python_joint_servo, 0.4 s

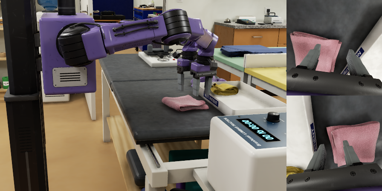R joints 104 10 65 69 -41 -86 -23, 571 -16 67, -1 6 -100, -98 -18 0, 44. L joints 88 27 90 84 -58 -103 8, 551 74 66, 1 -6 -100, 99 17 0, 66. Torso joints 597. Base. Camera 11 -1263 439, 24 93 -28, 97 -24 1
right.servo_j([1.814, 0.178, 1.130, 1.205, -0.712, -1.494, -0.405])
right.gripper.move(0.044)
left.servo_j([1.532, 0.468, 1.562, 1.460, -1.018, -1.796, 0.148])
left.gripper.move(0.066)
torso.move(0.597)
base.move(0.000, 0.000, 0.000)

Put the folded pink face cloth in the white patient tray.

right.servo_j([1.813, 0.176, 1.130, 1.204, -0.711, -1.495, -0.405])
left.servo_j([1.532, 0.469, 1.563, 1.460, -1.018, -1.795, 0.147])
base.move(0.000, 0.000, 0.024)
